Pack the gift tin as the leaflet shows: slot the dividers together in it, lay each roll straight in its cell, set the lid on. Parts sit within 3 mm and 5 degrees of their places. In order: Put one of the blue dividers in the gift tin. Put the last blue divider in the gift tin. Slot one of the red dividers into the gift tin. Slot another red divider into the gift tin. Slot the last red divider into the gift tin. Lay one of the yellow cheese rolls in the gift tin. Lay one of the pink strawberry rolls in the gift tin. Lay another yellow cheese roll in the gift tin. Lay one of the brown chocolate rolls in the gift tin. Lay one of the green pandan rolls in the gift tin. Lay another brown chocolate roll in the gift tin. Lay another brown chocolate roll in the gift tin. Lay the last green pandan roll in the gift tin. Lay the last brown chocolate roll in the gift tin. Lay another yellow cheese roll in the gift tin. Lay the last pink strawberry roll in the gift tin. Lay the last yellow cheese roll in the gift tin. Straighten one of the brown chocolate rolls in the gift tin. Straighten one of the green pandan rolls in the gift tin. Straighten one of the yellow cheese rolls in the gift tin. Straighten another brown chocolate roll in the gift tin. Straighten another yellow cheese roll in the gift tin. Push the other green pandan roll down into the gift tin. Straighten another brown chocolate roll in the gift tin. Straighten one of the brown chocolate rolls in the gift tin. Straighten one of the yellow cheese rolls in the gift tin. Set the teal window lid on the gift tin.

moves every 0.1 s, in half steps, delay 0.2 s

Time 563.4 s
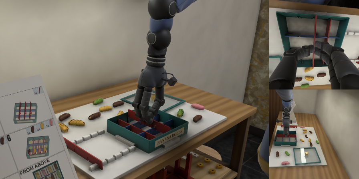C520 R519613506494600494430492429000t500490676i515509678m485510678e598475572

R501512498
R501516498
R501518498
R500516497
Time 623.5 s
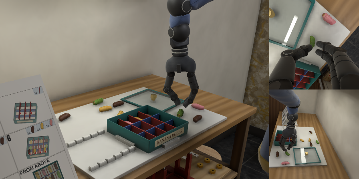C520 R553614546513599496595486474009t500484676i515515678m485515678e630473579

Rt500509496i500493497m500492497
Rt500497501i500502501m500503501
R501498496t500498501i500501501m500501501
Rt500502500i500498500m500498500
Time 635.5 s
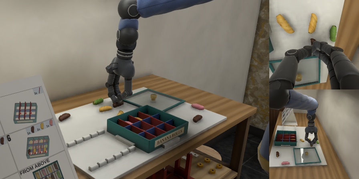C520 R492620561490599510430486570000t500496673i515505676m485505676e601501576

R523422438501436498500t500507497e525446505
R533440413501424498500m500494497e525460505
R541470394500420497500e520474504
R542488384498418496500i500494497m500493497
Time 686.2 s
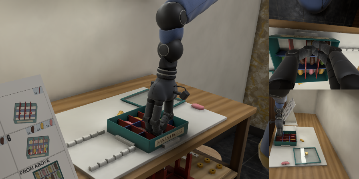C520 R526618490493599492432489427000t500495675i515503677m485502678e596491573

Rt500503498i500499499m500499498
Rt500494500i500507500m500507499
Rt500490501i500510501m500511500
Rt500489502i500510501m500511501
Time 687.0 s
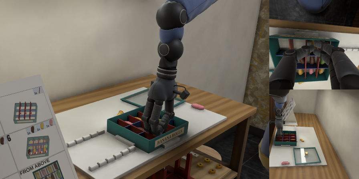C520 R526618490492599492432489427000t500490675i515509677m485509676e596490574

Rt500489504i500509503m500510503
Rt500489504i500509503m500510503
Rt500488505m500511504
Ri500509504
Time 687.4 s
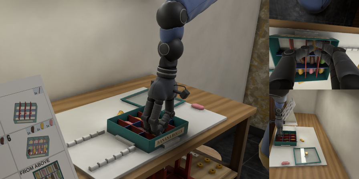C520 R526617491492599492432489427001t500488674i515512676m485511676e596490574

Rt500487505
R501502498i500510504m500511504
R501500498m500511505
R500498497t500487504m500511504
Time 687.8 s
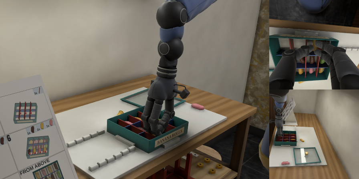C520 R526617490492599492432489427002t500487676i515512677m485512677e597490574

R500498497t500487504i500509503m500511504
R501496496t500487504
R503492497t500484503i500511503m500513503
R503486497i500511502m500513503
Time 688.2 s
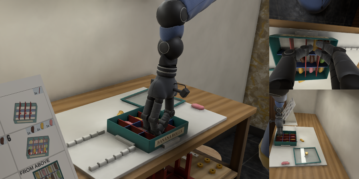C520 R526616491492599492432489427006t500485677i515514678m485514678e597489574

R501480498501500498500t500486502
R501470498i500504500
R501462498t500494501i500495498m500494498
R500470497t500507499i500492498m500491497
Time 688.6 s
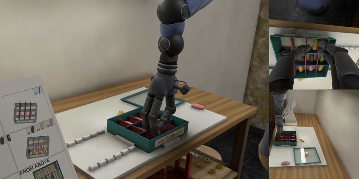C520 R526613490493599493432489427026t500476678i515524680m485525681e597487573

Rt500511498m500491497
Rt500511498i500495499
R500498497
R503498500
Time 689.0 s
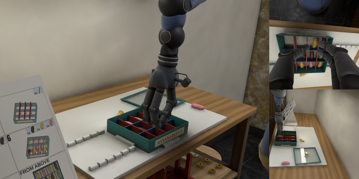C520 R526608490493599493432490427021t500476678i515519679m485519679e598484573

R513494516e529496511
R526492537e556494520
R543494564499500502500e595496529
R556496586e621502533
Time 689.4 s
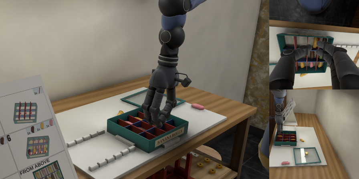C520 R527608492493599493432490427013t500482677i515517678m485517678e599484574

R563496596e635504531
R563496599e635502526
R563500599500498500500e635506519
R562498598500498500500e630506512
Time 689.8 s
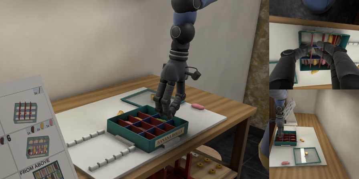C520 R538607509492599492433489427013t500482677i515517678m485517678e622483580

R565498600e630508506
R563496599500500500500e621506499
R563498599e616508495
R565498598500498500500e610508490
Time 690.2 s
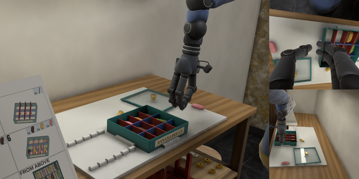C520 R551607530492599491433488426013t500482677i515517678m485517678e649484583

R563500599500498500500e604510487
R560502594e590512486
R550506575500500500500e563512487
R533514551e540512492
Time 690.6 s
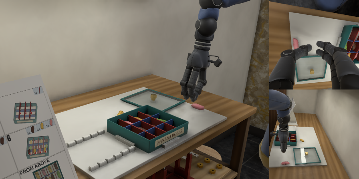C520 R564608552491599490434486426013t500482677i515517678m485517678e672485580

R515510526
hold
R500496497
hold
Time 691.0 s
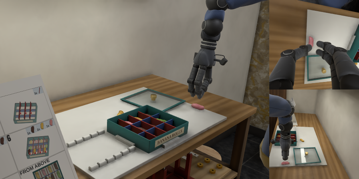C520 R572610564490599489434485426013t500482677i515517678m485517678e682487579

hold
hold
hold
R498496499
hold
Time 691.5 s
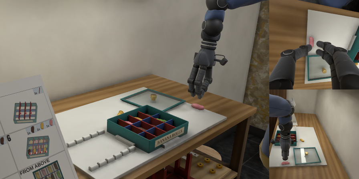C520 R572610564491599490434486426013t500482677i515517678m485517678e682487578

hold
hold
R501518498t500502499i500499499m500499499
R502538501500498500500t500507497i500495498m500495498
R503548503t500503499i500498500m500498500
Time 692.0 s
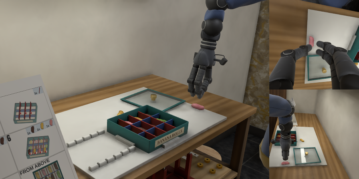C520 R572610564491599490434486426013t500482677i515517678m485517678e682487579

R502540501t500506498i500496499m500496499
R501524498t500509497i500493498m500493498
Rt500499502i500500501m500499501
Rt500499500i500499500m500499500
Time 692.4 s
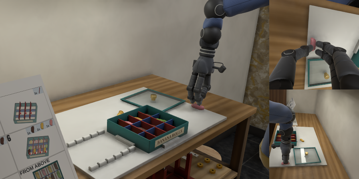C520 R572619565491599489435486425005t500486675i515514677m485514677e680491579

Rt500498503i500500502m500500502
R500498497t500502501i500497501m500497501
hold
Rt500504500i500495500m500495500
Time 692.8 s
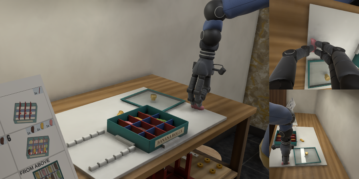C520 R572620565491599489435486425001t500488675i515511677m485512677e680491579

Rt500505500i500494499m500494499
Rm500494499
Rt500501499i500498499m500498499
Rt500506497i500494498m500495498
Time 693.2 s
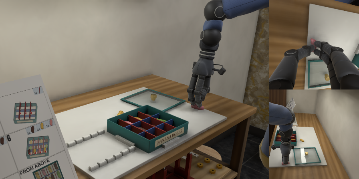C520 R572620565491599489435486425000t500491677i515508679m485508679e680491579

Rt500512494i500490496m500491496
Rt500515493i500487495m500488495
hold
Ri500491496
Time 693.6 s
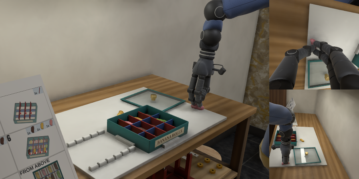C520 R572620565491599489435486425000t500494676i515505678m485505678e680491579

hold
hold
hold
hold
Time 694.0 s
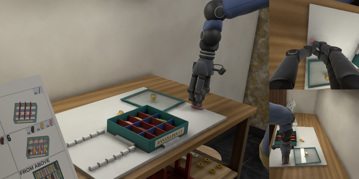C520 R572620565491599489435486425000t500496675i515503678m485503677e680491579

R500472497
R496446492
R483426470
R469422443501500498500e472466503
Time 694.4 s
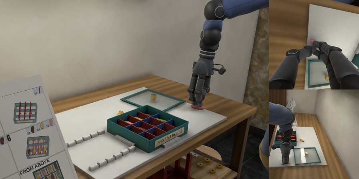C520 R572618565491599489435486425000t500496675i515503678m485504677e681491579

R455442419e444468508
R443468403501500498500e427478512
R439488395501500498500e410490514
R440494393501502498500e400494511
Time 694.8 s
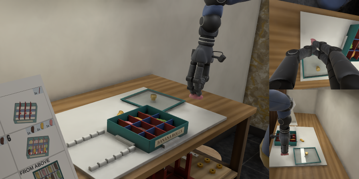C520 R567604555491599490435487425000t500496675i515503678m485503677e676484580

R440496393e396494507
R440498391e391496503
R440496393500500500500
R440496393
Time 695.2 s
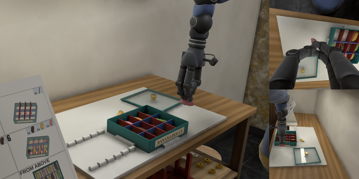C520 R554603533492599492434489426000t500496675i515503678m485503677e654482582

R441500396500502500500e381502487
R445504400e383502481
R457510420500500500500
R471514447500500500500
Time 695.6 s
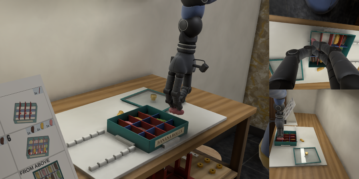C520 R541603512493599492433489426000t500496675i515503678m485503677e627481581

R486512473
hold
hold
hold
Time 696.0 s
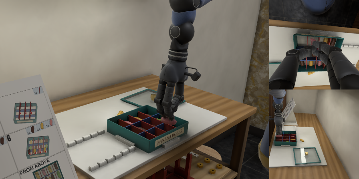C520 R535606500493600493433490427000t500496675i515503678m485503677e611482578

hold
hold
hold
hold
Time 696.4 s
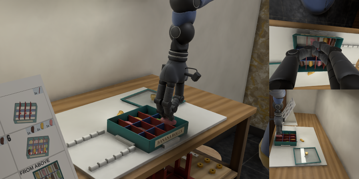C520 R535606499493599492433490427000t500496675i515503678m485503677e612483578

hold
hold
R500522497
R500548497
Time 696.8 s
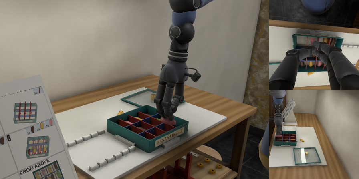C520 R535606500493599492433490427000t500496675i515503678m485503677e612483578

R501558498
R500548500
R503528497
R501508496
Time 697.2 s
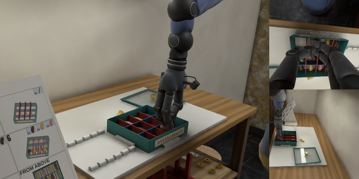C520 R534614500493599492433490426000t500496675i515503678m485503677e610489578

hold
hold
hold
Rt500508496i500493496m500494497
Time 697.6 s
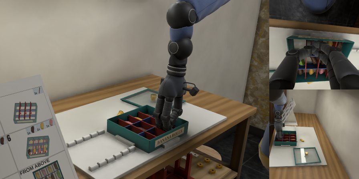C520 R535618500493599493433490427000t500496675i515503678m485503677e610492578

Rt500500499i500501499m500501499
Rt500492501i500508500m500508500
Rt500489502i500510501m500510501
Rt500488502i500510501m500510501
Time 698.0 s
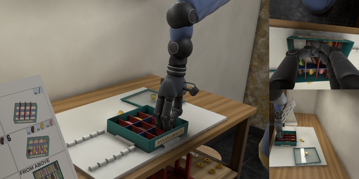C520 R535618500493599492433490427000t500496675i515504677m485504677e610492578

Rt500490502m500509502
Rt500490502i500507501m500508502
Rt500490503i500507502m500509503
Rt500490503i500508502
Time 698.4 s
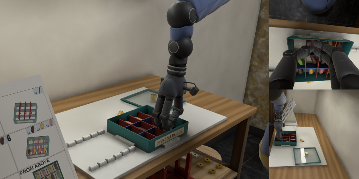C520 R535618500493599492433489427000t500489675i515510676m485509676e610492578

Rt500490504i500508503m500509504
Rt500489504m500510504
Ri500508504m500510504
Rt500488504
Ri500508504m500511504
R500502497t500487505
R500498497i500509503m500511504
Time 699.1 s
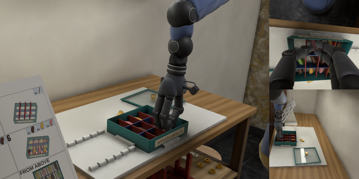C520 R535617500493599492433489427002t500487675i515512678m485511677e610491578

R500498497t500487505m500511504
R501498498t500487504m500511503
R501494498m500511503
R501490498t500485503i500511502m500514503
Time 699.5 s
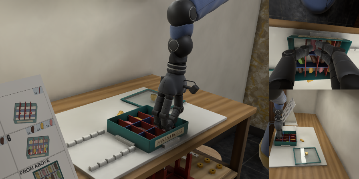C520 R534616500493599492433489427005t500485677i515513678m485513678e610491578

R501484498m500513502
R501478498t500487502
R501468498i500500499m500503500
R501462498t500495500i500494498m500493498
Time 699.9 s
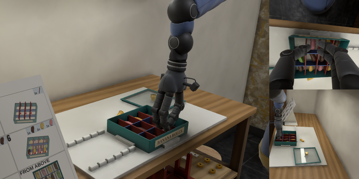C520 R534614499493599492433489426024t500477678i515523680m485524680e611489578

R500472497t500508498i500493498m500491498
R500488497t500511498m500492498
Rt500510498
hold
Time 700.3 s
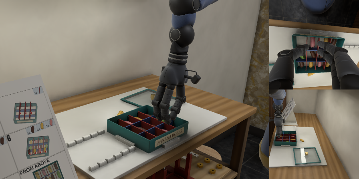C520 R535608500493599493433489427023t500474678i515519679m485520679e612486578

R497498500500494500500
R481496513500474500500e503492500
R466494529498452499500t500501500e495484496
R452492539500434497500
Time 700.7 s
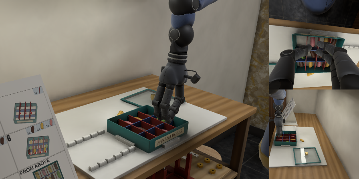C520 R534608500493599492436489424014t500481677i515517678m485517678e612486578

R450494542501424498500
R450496542500420500500e469484487
R450496542498418499500e463476485
R450496542498418499500e451478480
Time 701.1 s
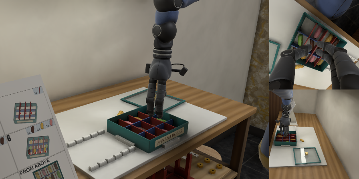C520 R525608508499599490479490403013t500482677i515517678m485517678e608482577

R447498542500420500500e448478478
R447498542500420500500e445476475
R450498542500420500500e443476471
R450496542500418500500e439474467
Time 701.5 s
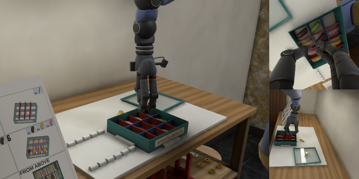C520 R514608518506599489536488408013t500482677i515517678m485517678e599476573

R450498542500418500500e438474465
R450498542500420500500e440474463
R451502540498422499500e444478464
R456506534497432500500e447486467
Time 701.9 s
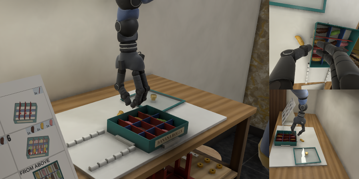C520 R503608527512599493582486444013t500482677i515517678m485517678e586471566

R466512526499448502500
R483508514502472501500
R495502503502490501500
hold
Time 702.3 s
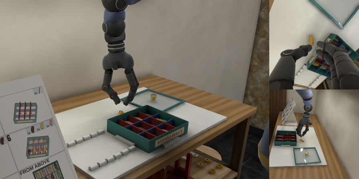C520 R495610534514599497598485484013t500482677i515517678m485517678e576467559

hold
R500518497t500501500i500499500
R500540500503498500500t500504499i500497499m500497499
R500550500t500503500i500496500m500496500
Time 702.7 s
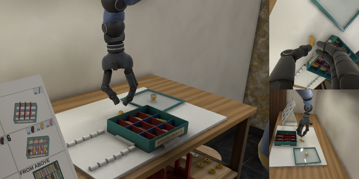C520 R495610535514599498598486486013t500482677i515517678m485517678e575467559

R498540499t500505498i500496499m500496499
R500522497t500501500i500498500m500498500
hold
hold
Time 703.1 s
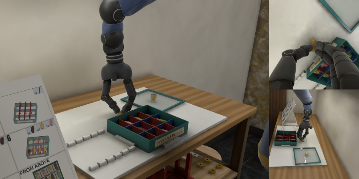C520 R495620535514599498598486487005t500486676i515513678m485514678e572473558

Rt500502501i500497501m500497501
R501498498t500504500i500496500m500496500
Rt500504500i500495500m500495500
Rt500505500i500494500m500494500
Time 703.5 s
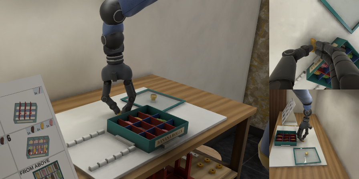C520 R495620535514599499598486487003t500487677i515512678m485513678e572473559

R500498497t500505500
Rt500505500i500494500m500495500
Ri500497499m500497499
Rt500507497i500493497m500494497
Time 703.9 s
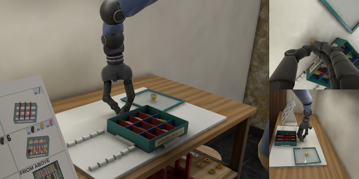C520 R495620535514599499598486487000t500491677i515508679m485508679e572473559

Rt500512494i500489495m500490495
Rt500515492i500487494m500487494
Rm500489496
hold
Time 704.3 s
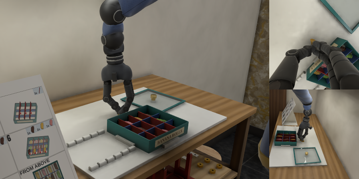C520 R495620535514599499598486487000t500495676i515504678m485504677e572473559

hold
hold
hold
hold
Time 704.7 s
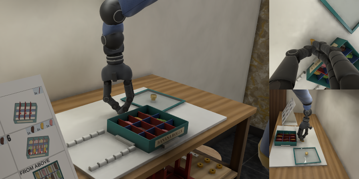C520 R495620535514599499598486487000t500495675i515503677m485503677e572473559

hold
hold
R503470497500514500500
R505442494501530498500
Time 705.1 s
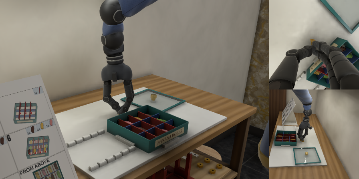C520 R495620535514599499598486487000t500495675i515503677m485503677e572473559

R519428487504554498500
R536434478505574497500
R554450469507584498500e557500532
R563466461507584498500e563506534
